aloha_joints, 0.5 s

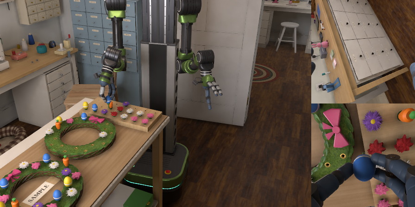R joints -18 10 114 -20 -90 -154, 535 -114 1024, -1 -1 -100, -97 25 1, 22, tips 0 -20 145, 12 19 147, -12 19 147. L joints 30 -8 132 0 -108 0, 459 438 1048, 71 41 -56, -49 -28 -83, 126, tips 0 75 145, 12 -74 147, -12 -74 147. Torso joints 706. Base. Camera 1920 541 1795, -85 -24 -47, -27 96 0
[0.522, -0.139, 2.305, 0.000, -1.892, 0.003, 1.00, 0.000, 0.075, 0.145, 0.012, -0.074, 0.147, -0.012, -0.074, 0.147, -0.314, 0.175, 1.997, -0.355, -1.563, -2.693, 0.17, 0.000, -0.020, 0.145, 0.012, 0.019, 0.147, -0.012, 0.019, 0.147, 0.706, 0.000, 0.000, 0.000]

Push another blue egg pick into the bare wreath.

[0.523, -0.140, 2.307, 0.001, -1.891, 0.002, 1.00, 0.000, 0.075, 0.145, 0.012, -0.074, 0.147, -0.012, -0.074, 0.147, -0.337, 0.472, 1.490, -0.318, -1.331, -2.678, 0.05, 0.000, -0.007, 0.141, 0.012, 0.009, 0.143, -0.012, 0.010, 0.143, 0.706, 0.000, 0.000, 0.000]
